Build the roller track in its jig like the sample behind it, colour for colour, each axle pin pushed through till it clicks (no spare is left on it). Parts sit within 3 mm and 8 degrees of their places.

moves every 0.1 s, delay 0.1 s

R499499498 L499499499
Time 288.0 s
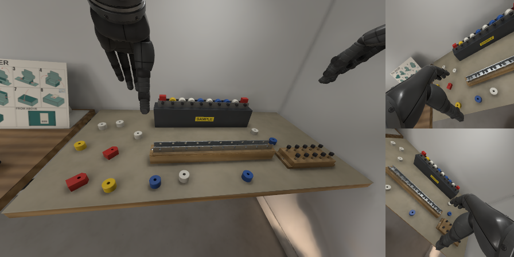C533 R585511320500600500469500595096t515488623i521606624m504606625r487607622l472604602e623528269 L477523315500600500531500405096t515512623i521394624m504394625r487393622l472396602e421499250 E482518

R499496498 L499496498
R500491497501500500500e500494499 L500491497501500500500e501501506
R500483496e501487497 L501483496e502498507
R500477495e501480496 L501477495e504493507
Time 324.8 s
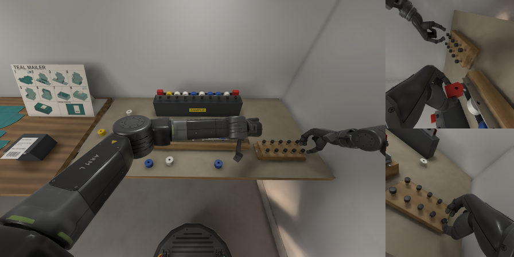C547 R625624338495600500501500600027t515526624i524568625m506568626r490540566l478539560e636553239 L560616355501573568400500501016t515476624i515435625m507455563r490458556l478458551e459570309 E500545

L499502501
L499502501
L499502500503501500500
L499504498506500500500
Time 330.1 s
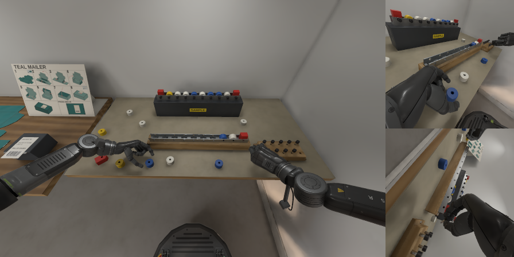C547 R569621331530540587405503531005t516535624i524556625m506555625r490543556l478542551e636562244 L447634328564567462449500414035t515488624i515419625m507457574r490460566l478461560e373581259 E500545

R483515503515477478500
R486514504514479480500
R490512506512481482500
R495510506510484485500
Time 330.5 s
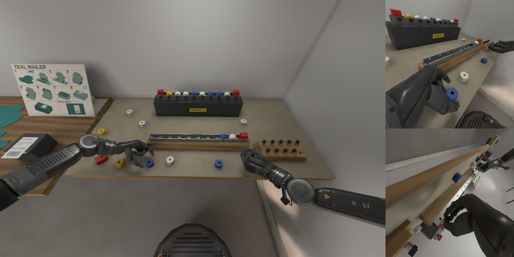C547 R562626333510515598404528505005t516535624i524556625m506555625r490543556l478542551e634567247 L448634328564567462449500414035t515488624i515419625m507457574r490460566l478461560e373582259 E500545

R497508506507488488500i497490496
R499505504504493493500
R500501502
hold
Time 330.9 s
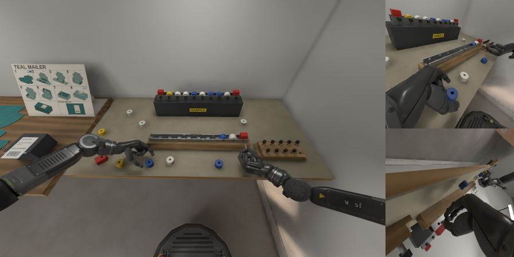C547 R560628335497506600409541494005t515535624i523556625m506555625r490543556l478542551e634569249 L448634328564567462449500414035t515488624i515419625m507457574r490460566l478461560e373581259 E500545

hold
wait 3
R501499501 L501500501
hold
hold
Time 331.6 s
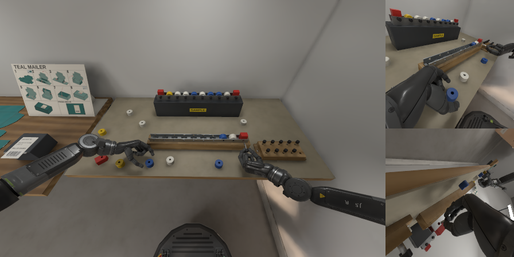C547 R561628335497506600409541494005t515535624i523556625m506555625r490543556l478542551e634569249 L448634329564567462449500414035t515488624i515419625m507457574r490460566l478461560e373582259 E500545

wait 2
R499500502
R498501503
R499500505t500517494m500493497
R500500505
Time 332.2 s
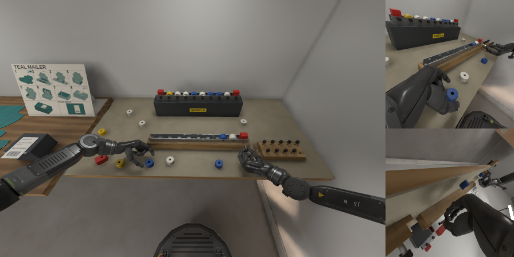C547 R560629336497506600409541494005t515535624i523556625m506555625r490543556l478542551e633569249 L448634329564567462449500414035t515488624i515419625m507457574r490460566l478461560e373582259 E500545

R500499506e499499506
R500499506
R500499506
R500500506
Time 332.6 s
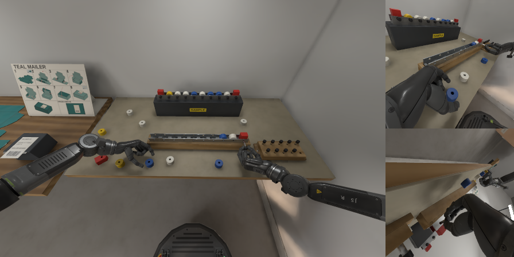C547 R560628338497506600409541494006t515535624i523556625m506555625r490543556l478542551e633569251 L448634329564567462449500414035t515488624i515419625m507457574r490460566l478461560e373582259 E500545

R500499506
R500499506
R500500506
R500500506
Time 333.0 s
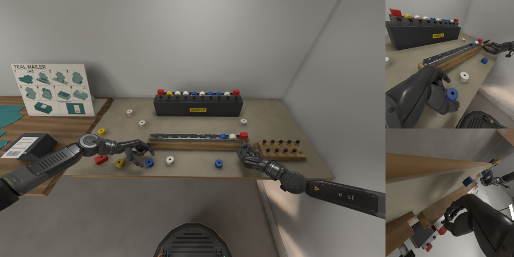C547 R560628341497506600409541494006t515535624i523556625m506555625r490543556l478542551e633570252 L448634329564567462449500414035t515488624i515419625m507457574r490460566l478461560e373582259 E500545

R500500506
R500499506
R500499506
R500499507
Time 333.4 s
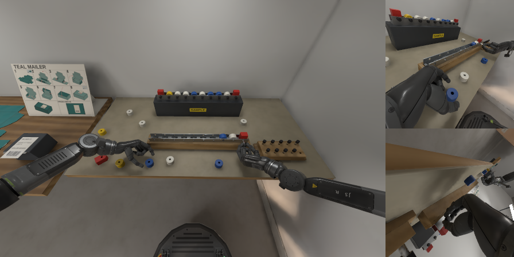C547 R560629343497506600409541494005t515535624i523556625m506555625r490543556l478542551e632571253 L448633329564567462449500414035t515488624i515419625m507457574r490460566l478461560e373582259 E500545

R500499506
hold
hold
hold
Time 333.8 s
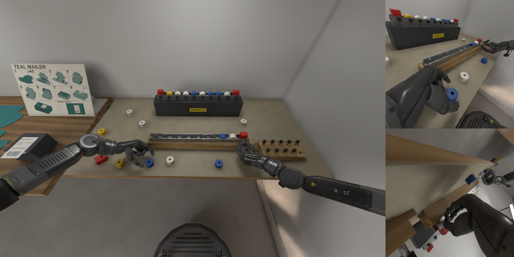C547 R560628344497506600409541494006t515535624i523556625m506555625r490543556l478542551e632571254 L448633329564567462449500414035t515488624i515419625m507457574r490460566l478461560e373582259 E500545

R500500500t500508497i499495498m500496498
R500500499t500500499i500499500m500499500
Rt500499500i500501500m500501500
Rt500499500i500502500m500502500
R501499498t500499500i500503500m500503500
R500499497t500498500i500503500m500503500
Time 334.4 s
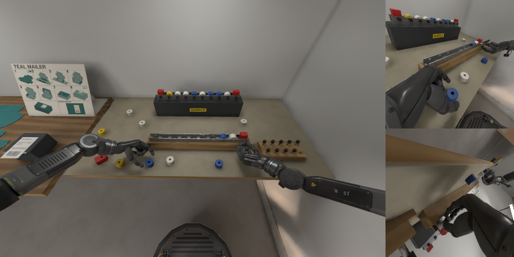C547 R560629344497506600409541494010t515532624i524557626m506557626r490543556l478542551e632571254 L448634329564567462449500414035t515488624i515419625m507457574r490460566l478461560e373582259 E500545

R500499493t500492500i500509500m500511500r500499504l501498502
R500499488t500494501m500509500l500499503
R500499484t500496500i500506500r500497504l500498505
R500499482500501501500r500499505l500499504
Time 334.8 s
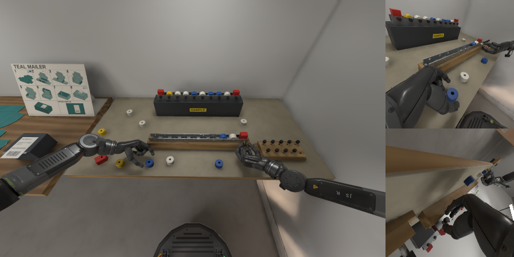C547 R560628341497506600409541494024t515526624i524565626m506566626r490542559l478541553e632570252 L448634329564567462449500414035t515488624i515419625m507457574r490460566l478461560e373582259 E500545

R502498483497504504500r500499505
R507496486494507507500r500500504l501500502
R515492490491511511500
R523488495488515515500l500500502
